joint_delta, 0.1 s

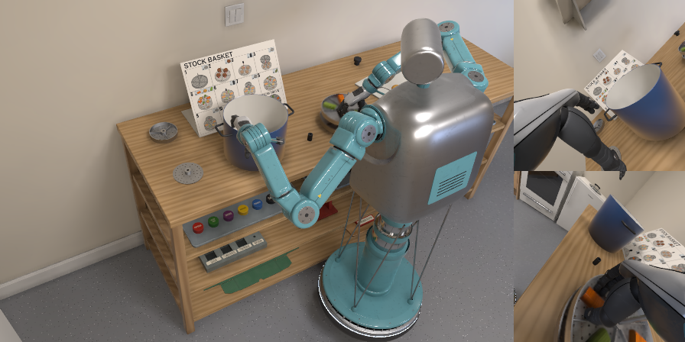R joints 106 35 -116 125 62 -36 34, 384 -31 918, 0 -1 -100, 36 93 -1, 34, tips 15 22 124, 21 71 125, 4 71 125. L joints -12 44 81 122 90 -97 -18, 292 520 1092, 34 -6 -94, -92 16 -34, 96, tips 15 12 123, 21 -106 124, 4 -106 125. Torso joints 295. Base. Camera -748 1096 2128, 61 -37 -70, -50 -87 3

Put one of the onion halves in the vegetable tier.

R565515509523575490486522t500488500i500511500m500511501 L500499499501499501499500 T501 B500500500
